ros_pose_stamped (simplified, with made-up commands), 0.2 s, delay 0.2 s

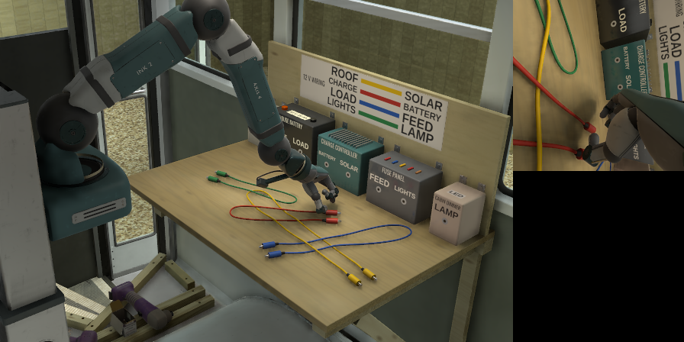R 638 -164 20, 21 -52 -83, 93 38 0, 21, tips 17 23 106, 16 74 107, 6 44 74. Base. Camera -401 -1137 806, 57 69 -44, 78 -63 1
pose: {position: {x: 0.6377, y: -0.1638, z: 0.0198}, orientation: {x: 0.533, y: 0.794, z: -0.163, w: 0.243}}
gripper: {position: 0.0209}
thumb: {thumb_x: 0.0166, thumb_y: 0.0227, thumb_z: 0.1064}
index: {index_x: 0.0165, index_y: 0.0735, index_z: 0.1073}
middle: {middle_x: 0.0062, middle_y: 0.0437, middle_z: 0.0743}
base: {forward: 0.0000, left: 0.0000, turn_left: 0.000}

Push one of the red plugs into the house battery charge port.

pose: {position: {x: 0.6402, y: -0.1695, z: -0.0025}, orientation: {x: 0.542, y: 0.790, z: -0.161, w: 0.237}}
gripper: {position: 0.0185}
thumb: {thumb_x: 0.0168, thumb_y: 0.0239, thumb_z: 0.1066}
index: {index_x: 0.0164, index_y: 0.0692, index_z: 0.1073}
middle: {middle_x: 0.0062, middle_y: 0.0438, middle_z: 0.0747}
